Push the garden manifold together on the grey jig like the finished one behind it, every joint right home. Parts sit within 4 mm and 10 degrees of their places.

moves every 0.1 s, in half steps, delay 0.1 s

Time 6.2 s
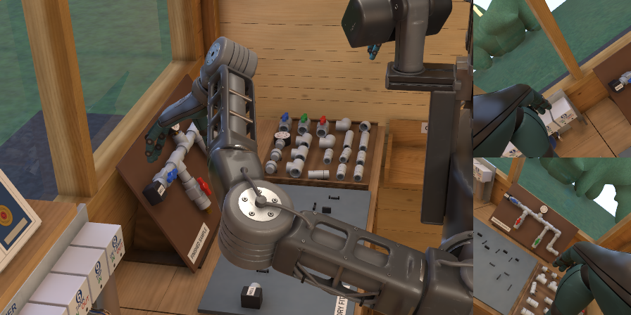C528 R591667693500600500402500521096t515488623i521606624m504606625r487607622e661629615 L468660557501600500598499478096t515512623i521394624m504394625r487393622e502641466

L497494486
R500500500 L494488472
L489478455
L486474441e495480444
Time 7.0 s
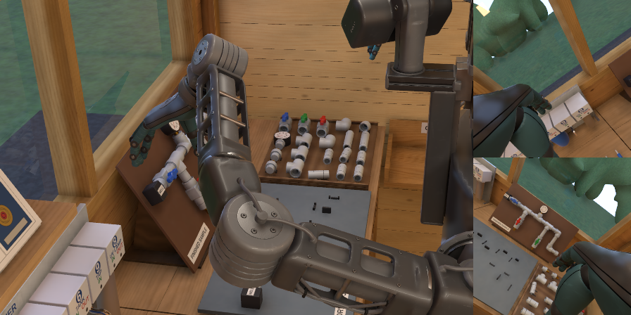C528 R591667693499600500402500521096t515488623i521606624m504606625r487607622e661629615 L463651535500600500598500478096t515512623i521394624m504394625r487393622e501636446

L478460407
L477460409
L476460407
L479460409
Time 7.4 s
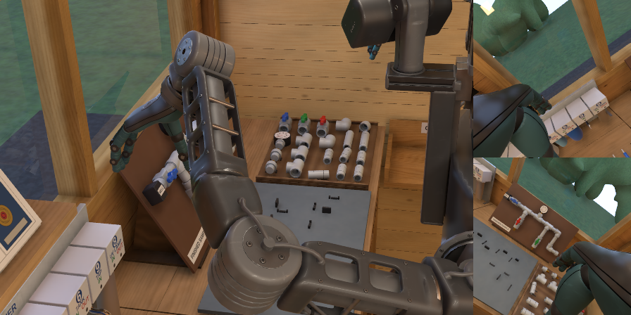C528 R591667693500600500402500521096t515488623i521606624m504606625r487607622e661629615 L459644519500600501598500478096t515512623i521394624m504394625r487393622e502636435

L481464419
L484470433
L487478449
L492484462
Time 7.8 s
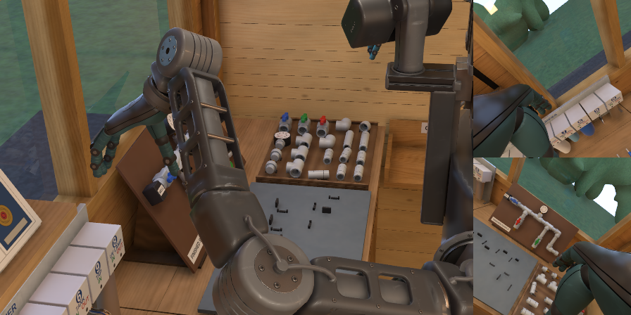C528 R591667693500600500402500521096t515488623i521606624m504606625r487607622e661629615 L455637503501600501598500478096t515512623i521394624m504394625r487393622e504635424

L497492480
L498496492
hold
hold
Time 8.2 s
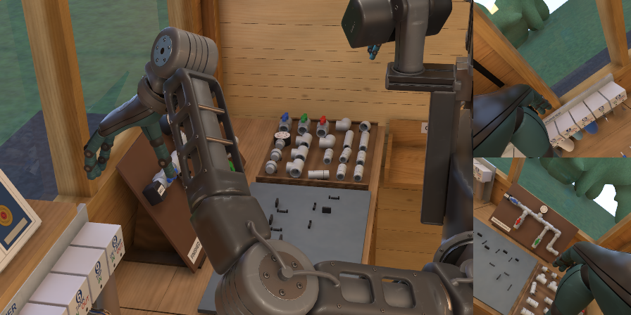C528 R591667693500600500402500521096t515488623i521606624m504606625r487607622e661629615 L455635499501600500598499478096t515512623i521394624m504394625r487393622e505635421

hold
Ri499500500m500493500r500499500
Ri497500500m500467494r500480501
Ri495500500m501445473r501448487
Rm502451457r502438457
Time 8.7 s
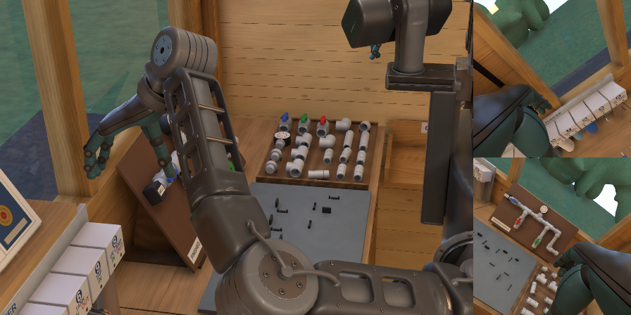C528 R591667693500600500402500521091t515488623i519606624m504582622r487592623e661629615 L455635499501600500598499478096t515512623i521394624m504394625r487393622e505635421

Ri497500500m502474462r502460448
Rm501493480r502488463
Rm500498493r501499487
Rm500500495r500500495
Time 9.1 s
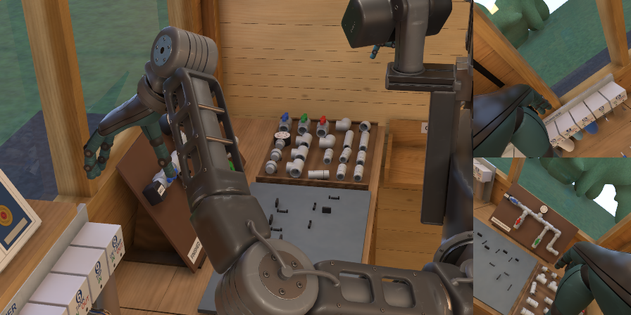C528 R591667693500600500402500521072t515488623i515605624m506544579r490540569e661629615 L455635499501600500598499478096t515512623i521394624m504394625r487393622e505635421

Rm500500496
R496500500500498502500
R488502499500496504500
R474504496503492510500e498500504
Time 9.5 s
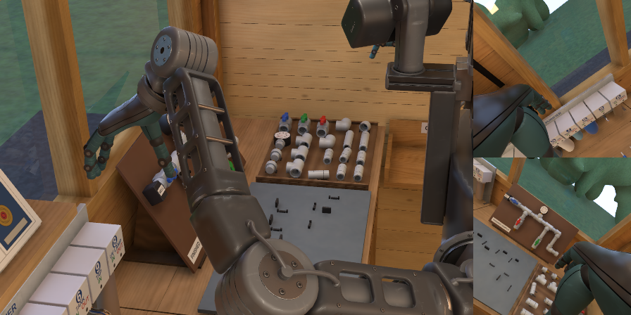C528 R590667693498600500402498520072t515488623i515605624m506544575r490540567e661630615 L455635499501600500598499478096t515512623i521394624m504394625r487393622e505635421

R460506494505486514500e496500504
R447508493505482520500e493502510
R435508492506480526500e491508515
R425506490508480530500e491508515
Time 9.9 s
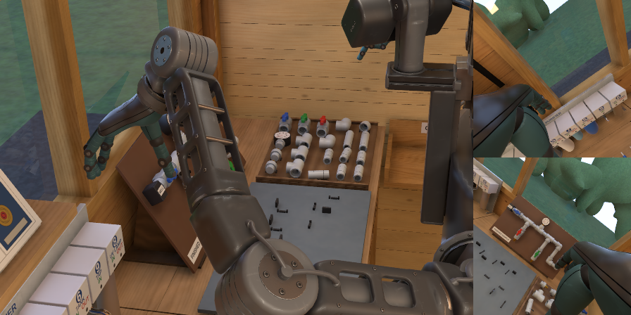C528 R580668692485599502402485508072t515488623i515605624m506544575r490540567e660630617 L455635499501600500598499478096t515512623i521394624m504394625r487393622e505635421

R417506491510480533500e491510515
R411506489512482537500e489512519
R411506491512486541500e489514519
R412506495512492541500e487514521
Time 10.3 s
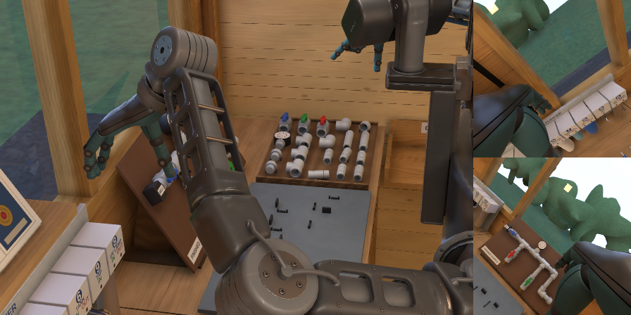C528 R561669690459591506409460494072t515488623i515605624m506544575r490540567e657632621 L455635499501600500598499478096t515512623i521394624m504394625r487393622e505635421

R414508501512498539500e483514523
R418514505512504535500e483516523
R426522510510512531500e483520523
R433532514508518526500e481518523
